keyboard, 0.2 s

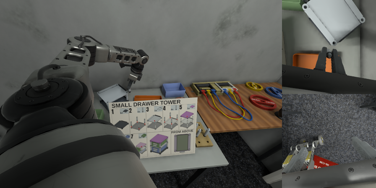R 504 240 -261, 0 100 0, 56 0 -83, 110. L -75 424 586, -37 93 7, 17 0 99, 13. Base. Head 56 40. Camera 593, 0 64 77, 100 0 0

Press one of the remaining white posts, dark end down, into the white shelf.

L> x13
